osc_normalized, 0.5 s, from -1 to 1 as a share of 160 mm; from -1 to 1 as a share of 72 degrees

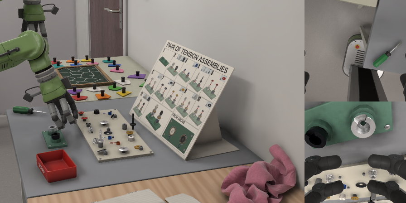R 436 -158 44, 38 -14 -92, 24 97 -5, 30, tips 18 -23 131, 18 23 131, -18 23 131, -18 -23 131. L 368 198 201, 0 0 -100, 20 -98 0, 126, tips 18 74 147, 18 -74 147, -18 -74 147, -18 74 147. Base. Camera 261 -1535 587, 28 90 -32, 96 -29 2

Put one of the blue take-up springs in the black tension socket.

[0.487, -0.203, -0.001, 0.015, 0.103, 0.301, 0.53, 0.000, 0.000, 0.000, 0.000, 0.000, 0.000, 0.000, 0.000, 0.000, 0.000, 0.000, 0.000, 0.004, 0.000, -0.002, 0.000, 0.000, 0.000, -1.00, 0.000, 0.000, 0.000, 0.000, 0.000, 0.000, 0.000, 0.000, 0.000, 0.000, 0.000, 0.000, 0.000, 0.000, 0.000]
